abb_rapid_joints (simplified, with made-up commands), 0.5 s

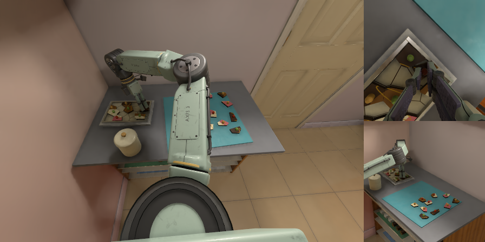R joints 16 107 -104 77 -71 95 106, 758 170 48, -12 -22 -97, -73 -64 24, 11. Torso joints 498. Base. Camera 232 -5 541, 63 -4 -77, -7 -100 0
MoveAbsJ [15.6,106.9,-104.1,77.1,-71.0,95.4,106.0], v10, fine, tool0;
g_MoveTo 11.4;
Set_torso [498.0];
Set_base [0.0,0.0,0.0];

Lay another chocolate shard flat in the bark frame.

MoveAbsJ [16.4,107.9,-102.9,77.4,-70.3,95.6,105.4], v30, fine, tool0;
g_MoveTo 8.9;
Set_base [-0.1,0.2,0.0];
